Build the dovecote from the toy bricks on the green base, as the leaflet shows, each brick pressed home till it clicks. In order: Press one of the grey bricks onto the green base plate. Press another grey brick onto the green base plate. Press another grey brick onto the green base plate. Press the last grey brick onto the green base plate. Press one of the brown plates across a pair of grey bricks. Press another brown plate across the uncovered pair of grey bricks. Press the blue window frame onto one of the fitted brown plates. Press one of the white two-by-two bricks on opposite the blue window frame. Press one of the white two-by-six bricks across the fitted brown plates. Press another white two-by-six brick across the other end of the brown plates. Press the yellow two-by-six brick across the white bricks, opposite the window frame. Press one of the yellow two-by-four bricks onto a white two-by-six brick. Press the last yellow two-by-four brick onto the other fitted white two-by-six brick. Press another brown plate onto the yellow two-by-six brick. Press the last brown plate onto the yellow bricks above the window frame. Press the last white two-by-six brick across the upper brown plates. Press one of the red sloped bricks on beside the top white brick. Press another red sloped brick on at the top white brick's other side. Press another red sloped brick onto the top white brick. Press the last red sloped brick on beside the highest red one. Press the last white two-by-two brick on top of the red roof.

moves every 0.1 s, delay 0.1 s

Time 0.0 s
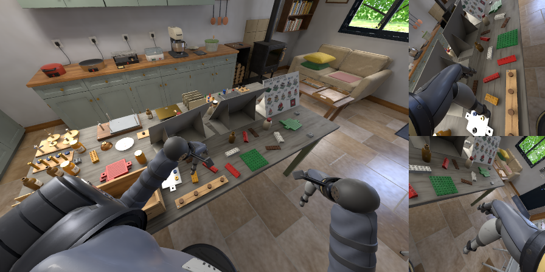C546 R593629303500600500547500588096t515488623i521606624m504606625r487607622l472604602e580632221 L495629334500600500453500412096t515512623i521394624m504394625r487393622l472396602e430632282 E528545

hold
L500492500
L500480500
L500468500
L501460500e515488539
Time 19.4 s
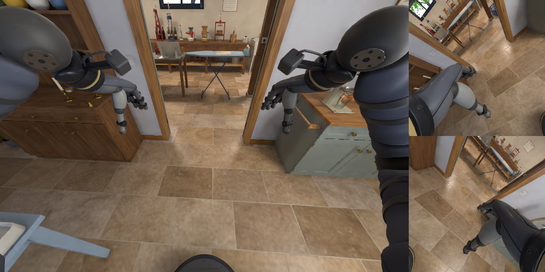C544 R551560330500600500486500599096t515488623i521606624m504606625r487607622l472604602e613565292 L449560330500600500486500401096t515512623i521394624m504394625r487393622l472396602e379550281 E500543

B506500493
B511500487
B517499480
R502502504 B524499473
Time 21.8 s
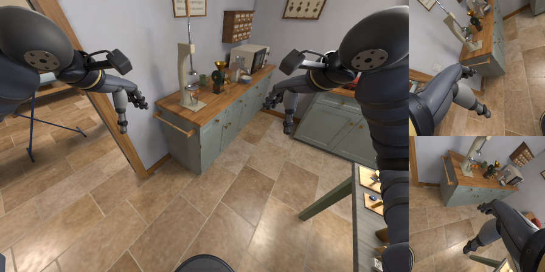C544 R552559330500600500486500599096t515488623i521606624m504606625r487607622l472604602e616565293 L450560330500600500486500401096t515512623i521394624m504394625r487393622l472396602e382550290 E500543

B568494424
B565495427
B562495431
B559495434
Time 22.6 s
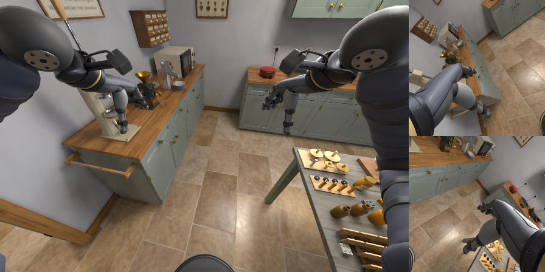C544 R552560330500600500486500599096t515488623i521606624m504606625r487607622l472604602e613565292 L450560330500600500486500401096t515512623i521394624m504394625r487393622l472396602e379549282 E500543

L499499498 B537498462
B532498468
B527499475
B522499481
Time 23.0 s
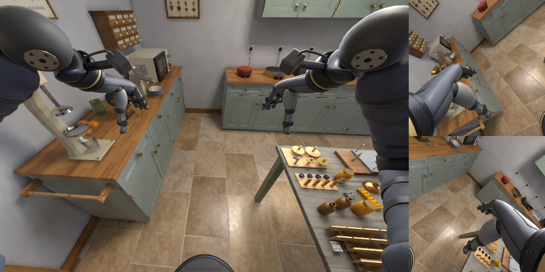C544 R552560330500600500486500599096t515488623i521606624m504606625r487607622l472604602e613565292 L449560330500600500486500401096t515512623i521394624m504394625r487393622l472396602e379549282 E500543

R499499498 L499500498 B516499487
R498499499 L498500497 B510499492
B505499497
B506499499
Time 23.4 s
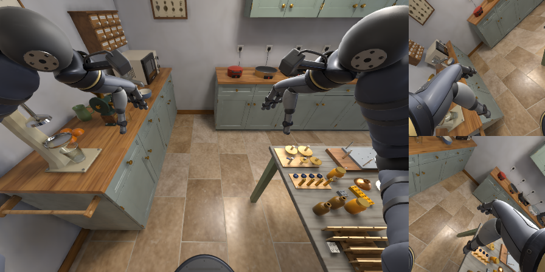C544 R552560330500600500486500599096t515488623i521606624m504606625r487607622l472604602e613565292 L449560330500600500486500401096t515512623i521394624m504394625r487393622l472396602e379550282 E500543

B516499499
B530499500
B543500505
B552500509
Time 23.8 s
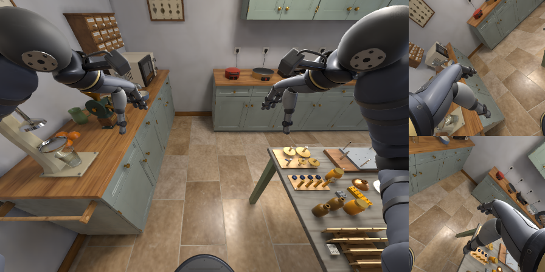C543 R552559331500600501486499599096t515488623i521606624m504606625r487607622l472604602e613565296 L449559330500600501486501401096t515512623i521394624m504394625r487393622l472396602e379550285 E500543

B558501509
R498500500 B561501509
B559502507
B554502506
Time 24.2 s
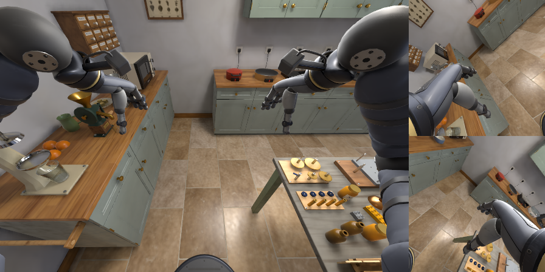C544 R551560330500600500486500599096t515488623i521606624m504606625r487607622l472604602e613565292 L449560330500600500486500401096t515512623i521394624m504394625r487393622l472396602e379550282 E500543

L501499499 B546502504
B535502502
B521502501
hold
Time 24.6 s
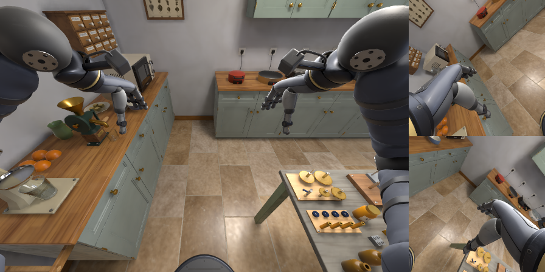C544 R551560330500600499486501599096t515488623i521606624m504606625r487607622l472604602e613565291 L449560330500600500486500401096t515512623i521394624m504394625r487393622l472396602e379550281 E500543

B502502493
B502502485
B504501476
L502502505 B506501468
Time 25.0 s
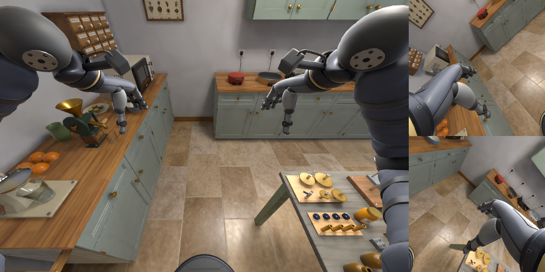C543 R551559330500600500486500599096t515488623i521606624m504606625r487607622l472604602e613565294 L449559330500600501486501401096t515512623i521394624m504394625r487393622l472396602e379550284 E500543

R502502504 B508501461
L501500501 B509501454
L501499498 B511501448
B512501441
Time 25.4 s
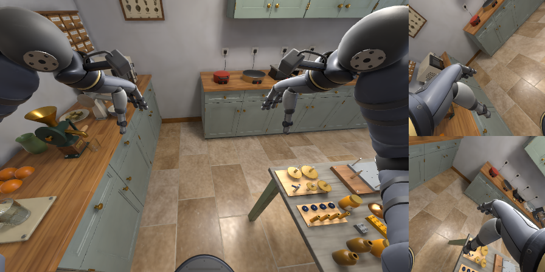C544 R552559330500600500486500599096t515488623i521606624m504606625r487607622l472604602e615565291 L449560330500600500486500401096t515512623i521394624m504394625r487393622l472396602e380550285 E500543

R501500500 B513501435
L501500502 B514500429
B516500424
B517500419
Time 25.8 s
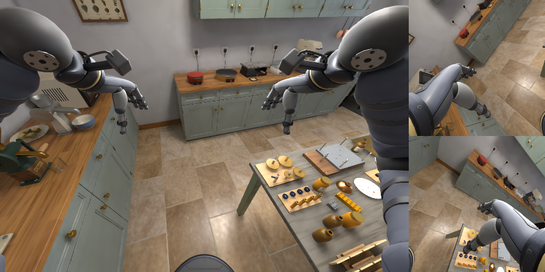C544 R552559330500600500486500599096t515488623i521606624m504606625r487607622l472604602e613565293 L449560330500600500486500401096t515512623i521394624m504394625r487393622l472396602e379550282 E500543

R502500499 B517500416
L501500500 B518500412
B518500410
L501500500 B518499409
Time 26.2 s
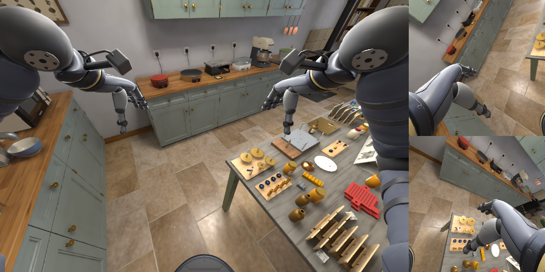C544 R552559330500600500486500599096t515488623i521606624m504606625r487607622l472604602e616565290 L450560330500600500486500401096t515512623i521394624m504394625r487393622l472396602e381550287 E500543

B519499409
B519499410
B518499411
B517499414
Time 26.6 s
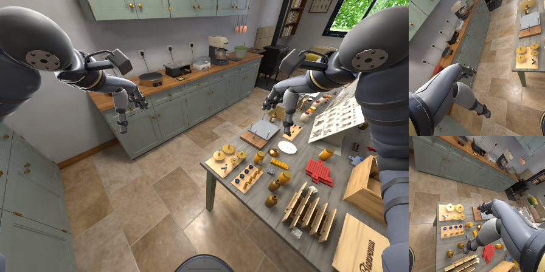C544 R552559330500600500486500599096t515488623i521606624m504606625r487607622l472604602e616565290 L450560330500600500486500401096t515512623i521394624m504394625r487393622l472396602e381550287 E500543

B517499418
B516499423
B515500428
B514500434
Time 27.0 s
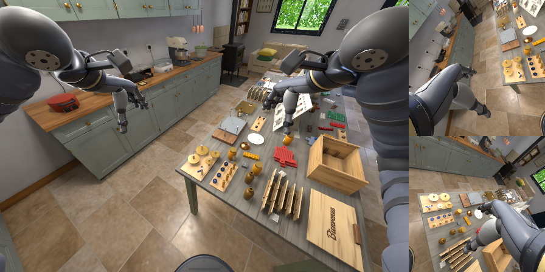C544 R552560330500600500486500599096t515488623i521606624m504606625r487607622l472604602e615565290 L450560330500600500486500401096t515512623i521394624m504394625r487393622l472396602e381550286 E500543

R499499499 B512500439
L499500499 B511500446
B510500455
R499500499 B508500463
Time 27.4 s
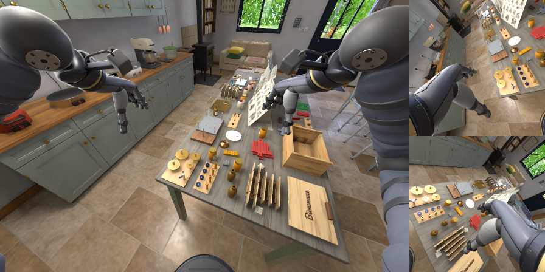C544 R552559330500600500486500599096t515488623i521606624m504606625r487607622l472604602e613565292 L450560330500600500486500401096t515512623i521394624m504394625r487393622l472396602e379550282 E500543

R498500500 L498500499 B506500471
B504500480
B503500490
R499499499
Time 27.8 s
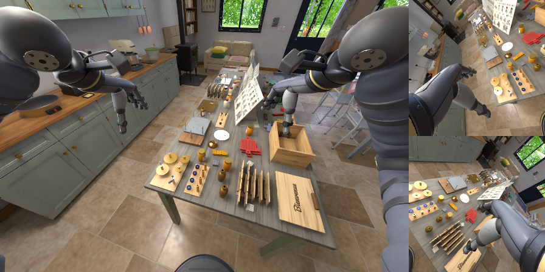C544 R552560330500600500486500599096t515488623i521606624m504606625r487607622l472604602e613565292 L449560330500600500486500401096t515512623i521394624m504394625r487393622l472396602e379550282 E500543

hold
hold
R499500500
R500500500
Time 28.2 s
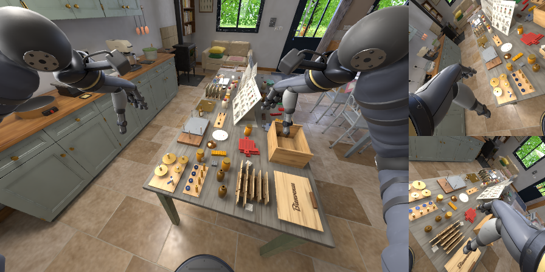C544 R552559330500600500486500599096t515488623i521606624m504606625r487607622l472604602e613565293 L449560330500600500486500401096t515512623i521394624m504394625r487393622l472396602e379550282 E500543

hold
hold
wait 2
Li501500500r500507501l500501501
Li502500500m501500500r500533498l502518507
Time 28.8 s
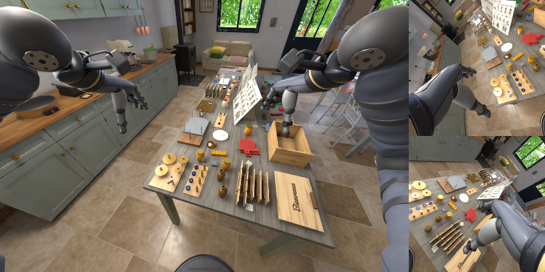C544 R551559330500600500486500599096t515488623i521606624m504606625r487607622l472604602e613565293 L449560330500600500486500401096t515512623i521394624m504394625r487393622l472396602e379550282 E500543

Lm502500500r502561474l505549500
Li502500500r502554453l507562474
Lr504530452l505543454
Lr502507473l503514462
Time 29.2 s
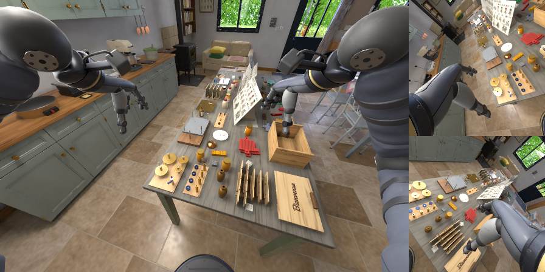C544 R551559330500600500486500599096t515488623i521606624m504606625r487607622l472604602e613565293 L449560330500600500486500401096t515512623i523394624m506394625r489454597l475446601e379550282 E500543

Lr500501492l501500480
Lr500500495
L505506503t500493501i500510501m500508500l501500496
L514517509t500488501i500515501m500512500
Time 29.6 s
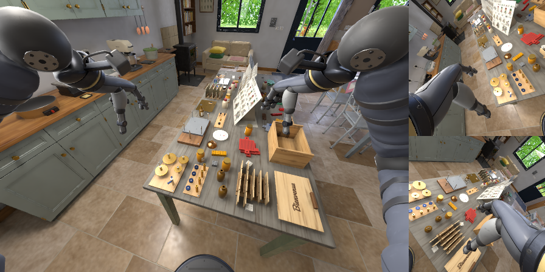C544 R551559330500600500486500599096t515488623i521606624m504606625r487607622l472604602e613565293 L449560330500600500486500401096t515512623i524395624m506394625r490460568l479461561e379550283 E500543

L524530516t500488501i500513500m500512500
L531538521t500487500i500511500m500512500
L534543523t500488500i500511500m500512500
L535544523t500488500i500506500m500512500
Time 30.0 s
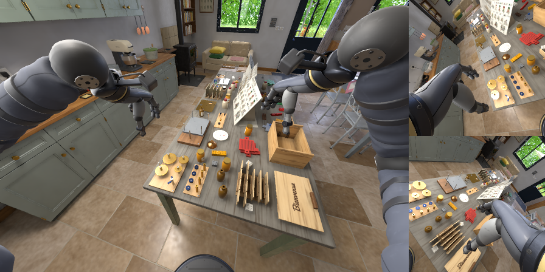C544 R551559330500600500486500599096t515488623i521606624m504606625r487607622l472604602e613565293 L460573337500600500486500401069t515496624i524413625m506410625r490460567l479461559e387556292 E500543

L535545522t500495500i500505500m500505500
L534545522t500496500m500504500
L534545523501501500500t500495500i500504500r500499499e525520517
L534545523t500499500i500501500e528519516
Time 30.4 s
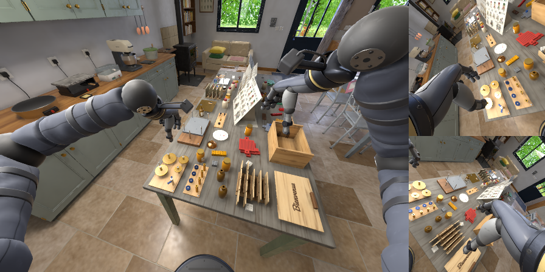C544 R551559330500600500486500599096t515488623i521606624m504606625r487607622l472604602e613565293 L473590346499600500486500401054t515488624i524419625m506418625r490460567l479461559e395563299 E500543

L535545523e530521515
L534546523500500499500t500501500e531522513
L534546523
L533546523
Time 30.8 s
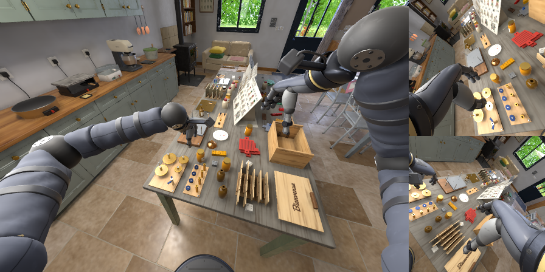C544 R551559330500600500486500599096t515488623i521606624m504606625r487607622l472604602e613565293 L489612357500600499485499401051t515486624i524421625m506420625r490459566l479461559e412574306 E500543

L533546522
L533547522
L533547522e540519504
L531548521501501500500e541517502
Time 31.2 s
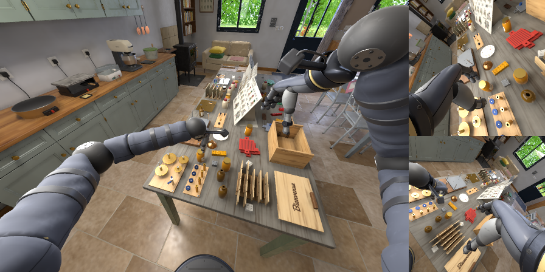C544 R551559330500600500486500599096t515488623i521606624m504606625r487607622l472604602e613565293 L504632367500600499485499401051t515486624i524420625m506420625r490459566l479461559e428583309 E500543

L529547520e541518499
L526545518e541518496
L520541514e536516494
L512535509e526513494
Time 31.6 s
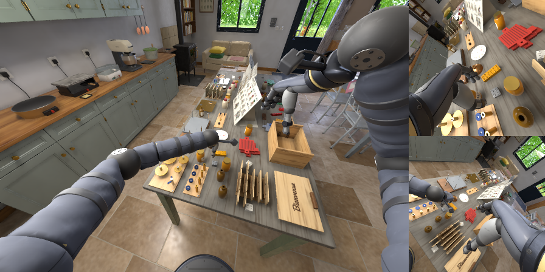C544 R551559330500600500486500599096t515488623i521606624m504606625r487607622l472604602e613565293 L514649374499600499484499401051t515486624i524420625m506420625r490459566l479461559e442589308 E500543

L505524505
L500511502
hold
L499500500
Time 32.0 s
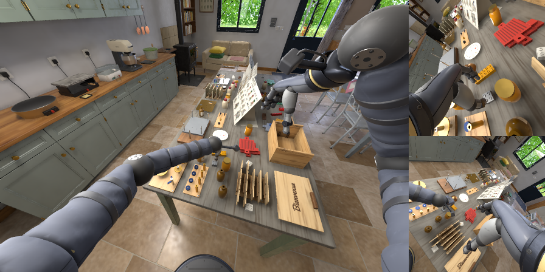C544 R551559330500600500486500599096t515488623i521606624m504606625r487607622l472604602e613565293 L518660376500600500484500401051t515486624i524420625m506420625r490459566l479461559e450593307 E500543

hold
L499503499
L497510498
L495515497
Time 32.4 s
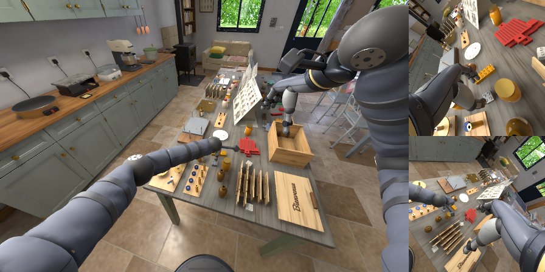C544 R551559330500600500486500599096t515488623i521606624m504606625r487607622l472604602e613565293 L518660376500600500484500401051t515486624i524420625m506420625r490459566l479461559e449593306 E500543

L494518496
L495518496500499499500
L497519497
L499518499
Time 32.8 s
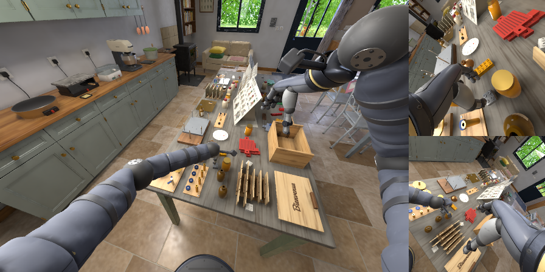C544 R551559330500600500486500599096t515488623i521606624m504606625r487607622l472604602e613565293 L515669375500600500485500401051t515486624i524420625m506420625r490459566l479461559e449598304 E500543

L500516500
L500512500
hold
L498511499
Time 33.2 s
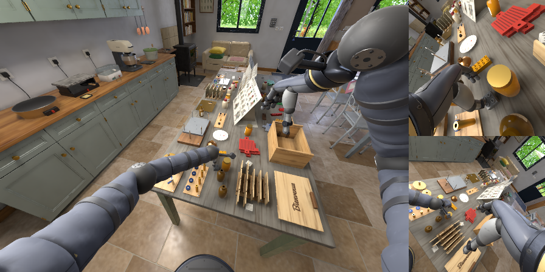C543 R551559330500600500486500599096t515488623i521606624m504606625r487607622l472604602e613565294 L516672376501600500485500401051t513486624i524420625m506420625r490459566l479461559e452599304 E500543

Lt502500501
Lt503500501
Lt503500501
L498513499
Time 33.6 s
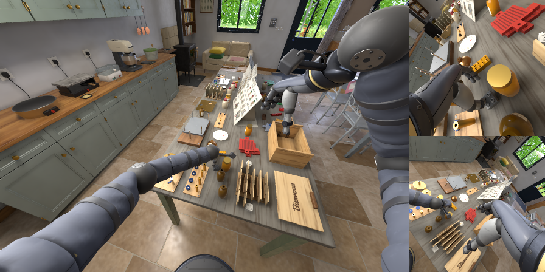C543 R551559330500600500486500599096t515488623i521606624m504606625r487607622l472604602e613565294 L516672375501600499485499401051t514486624i524420625m506420625r490459566l479461559e451599304 E500543

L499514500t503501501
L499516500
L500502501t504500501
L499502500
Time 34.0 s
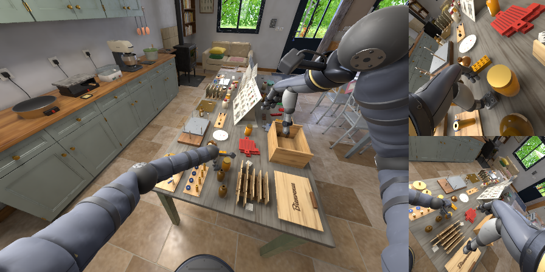C543 R551559330500600500486500599096t515488623i521606624m504606625r487607622l472604602e613565294 L516672376501600499484499401052t513487624i524420625m506420625r490459566l479461559e452599304 E500543

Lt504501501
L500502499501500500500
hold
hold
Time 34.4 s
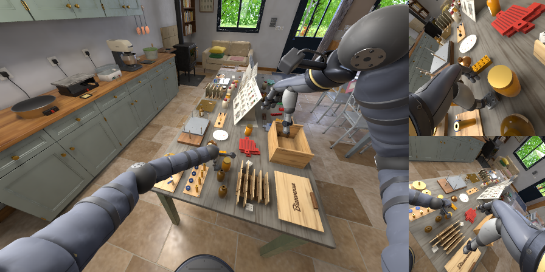C544 R551559330500600500486500599096t515488623i521606624m504606625r487607622l472604602e613565293 L515672375500600499485499401052t516487625i524420625m506420625r490459566l479461559e451599304 E500543

L500496499501500500500t502500500
L500490499
L499484500t500499500
L500483500t498500500
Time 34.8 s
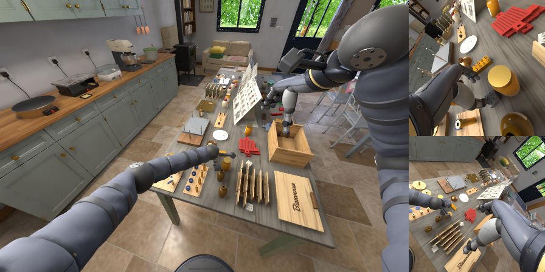C544 R551559330500600500486500599096t515488623i521606624m504606625r487607622l472604602e613565293 L515669374500600500485500401051t517486625i524420625m506420625r490459566l479461559e448598304 E500543

L500489500
Lt498500499
hold
hold
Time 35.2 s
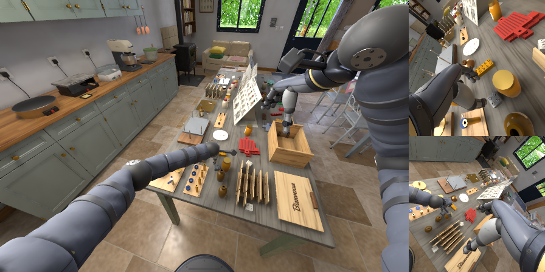C544 R551559330500600500486500599096t515488623i521606624m504606625r487607622l472604602e613565293 L515665375500600500485500401051t516486625i524420625m506420625r490459566l479461559e448597305 E500543

hold
Rr500499500
Ri501500500m501500500r500480501l501492504
Ri502500500r501448487l503463506
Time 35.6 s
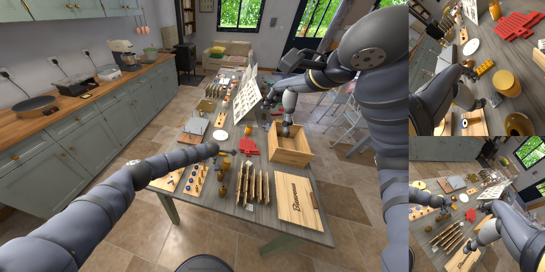C544 R551559330500600500486500599096t515488623i521606624m504606625r488601622l472603603e613565293 L515665375500600500485500401051t515486624i524420625m506420625r490459566l479461559e448597305 E500543

Ri502500500m502500500r502438457l507439486
Rr502459447l506447460
Rr502486461l505474456
Rr501498488l501496474
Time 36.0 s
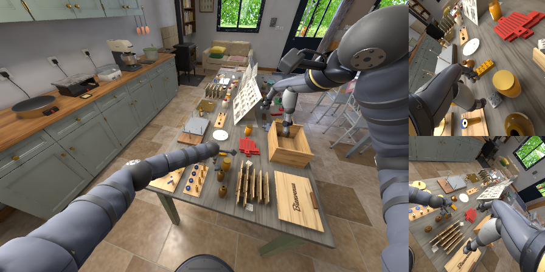C544 R551559330500600500486500599096t515488623i523606624m506606625r490540571l479538571e613565293 L515665375500600500485500401051t515486624i524420625m506420625r490459566l479461559e448597305 E500543

Rr500500498l500500492
Rr500500498l500500498 L499497499t500496500i500504500m501504500
Rr500500498l500500498 L497483497t500492499m500504499
Rr500500498 L493467496t500497500m500503500e480486507
